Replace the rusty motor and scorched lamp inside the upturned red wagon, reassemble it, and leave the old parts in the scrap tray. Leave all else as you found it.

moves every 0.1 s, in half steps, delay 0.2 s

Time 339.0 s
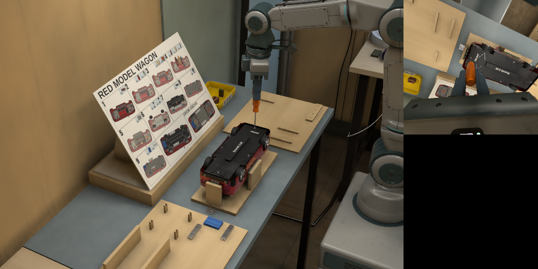C535 R536698578500600500497500400017e613624537

hold
R498498501
R498492501500494500500
R500492500500452500500
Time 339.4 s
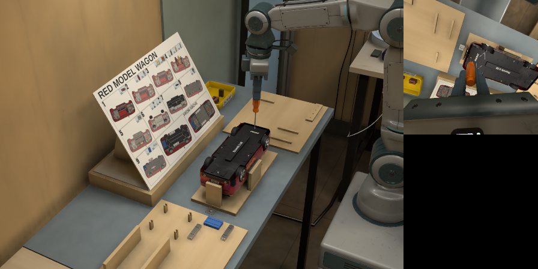C535 R536698578500600500496500400017e613624537

R500494500500406500500
R500498500502382499500
R500500500502378499500
R502500499502378499500
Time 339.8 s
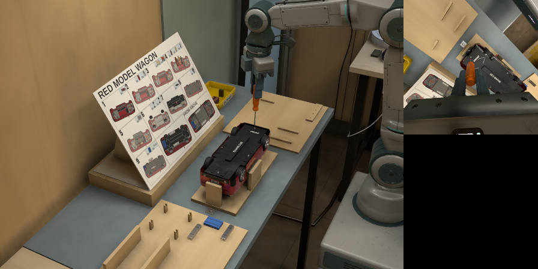C535 R536697578500600500551500414017e613624537

R502500499500378500500
R502500499500378500500
R502500499502376499500
R502500499502376499500
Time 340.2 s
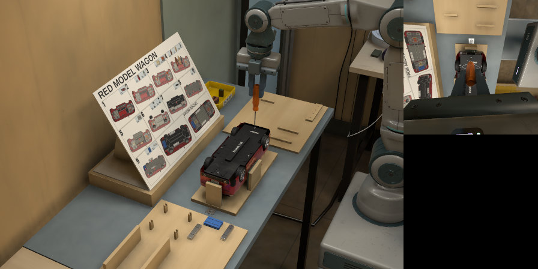C535 R536697578499600500597500474017e613624537

R502500499502378499500
R501500502502378499500
R501500502502378499500
R501500502502378499500
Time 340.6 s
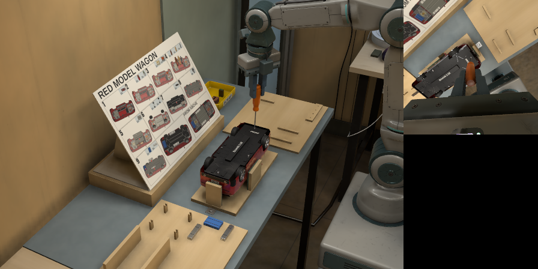C535 R536697578500600500573500568017e613624537

R501500502500376500500
R501500502500376500500
R501500502502378499500
R500500500503378500500
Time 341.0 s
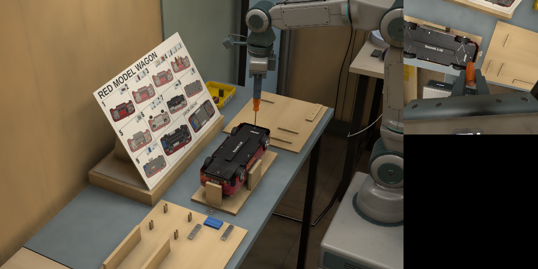C535 R536697578500600499492500600017e613624537

R498500501502376499500
R498500501502376499500
R498500501500378500500
R500498500500378500500
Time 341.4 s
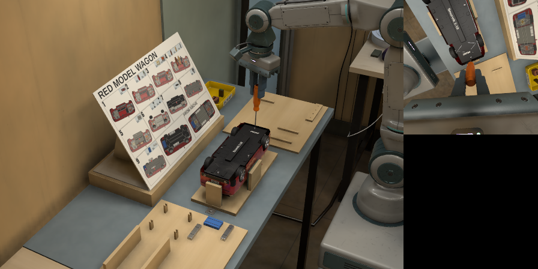C535 R536697578500600500417500556017e613624537

R500498503503378500500
R498502501503378500500
R500504500500386500500
R500508500500426500500
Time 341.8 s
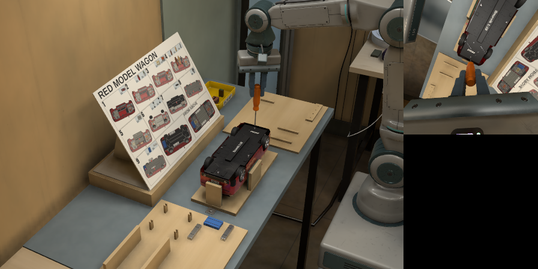C535 R536697579500600500405500470017e613624537

R500510500500480500500
R500506500500544500500
R500506500500594500500
R500506500498620501500
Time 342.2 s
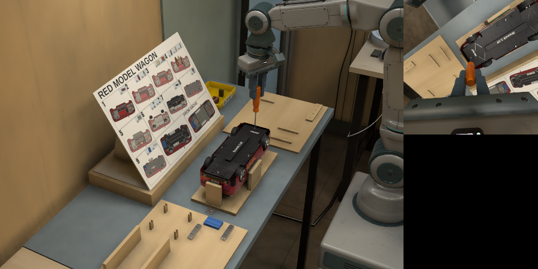C535 R536698579499600500412500453017e613624537

R502506499498624501500
R500506500498624501500
R500506500497626500500
R500506500497626500500
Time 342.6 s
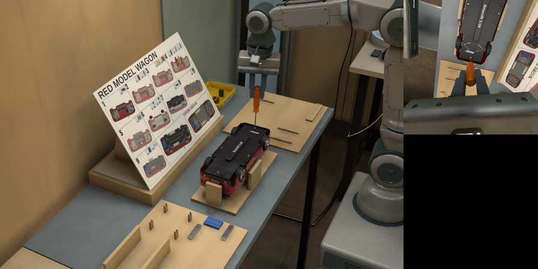C535 R536698578499600500403499526017e613624537

R502506499498626501500
R500506497500624500500
R499506498497624500500
R499506498497626500500
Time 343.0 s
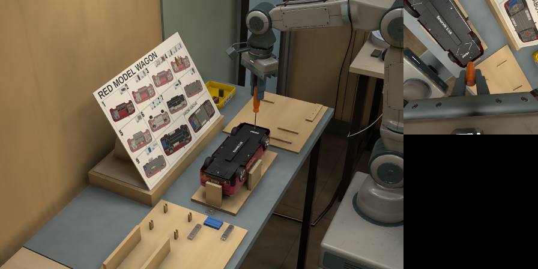C535 R536698578499600500471499596017e614624537

R499506498498626501500
R499506498498624501500
R497506500498624501500
R497506500498626501500
